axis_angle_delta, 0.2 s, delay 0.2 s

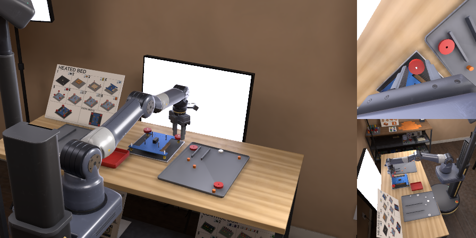R 745 -88 49, 0 0 -100, -47 -88 0, 48. Base. Camera -966 -744 976, 85 33 -42, 37 -93 3

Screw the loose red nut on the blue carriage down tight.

position: 0.0 0.0 0.0; rotation: 0.00 0.00 1.00 50.5
base: 0.0 0.0 0.0
